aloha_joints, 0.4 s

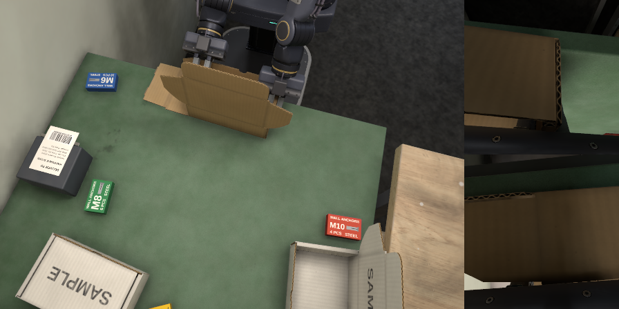R joints -61 57 -45 131 21 -45 15, 506 -84 852, 90 1 -43, -1 100 0, 16. L joints -41 41 -35 116 57 -5 -45, 526 130 821, 58 0 -81, -1 100 -1, 10. Torso joints 427. Base. Camera 961 142 1629, -34 -9 -93, -28 96 1
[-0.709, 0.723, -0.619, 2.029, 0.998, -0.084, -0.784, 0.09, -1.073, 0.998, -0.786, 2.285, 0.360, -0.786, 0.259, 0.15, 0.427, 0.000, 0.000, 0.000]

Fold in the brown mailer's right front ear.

[-0.662, 0.693, -0.543, 2.068, 0.944, -0.172, -0.756, 0.01, -1.331, 0.662, -1.021, 2.406, 0.378, -0.325, 0.052, 0.00, 0.427, 0.000, 0.000, 0.000]
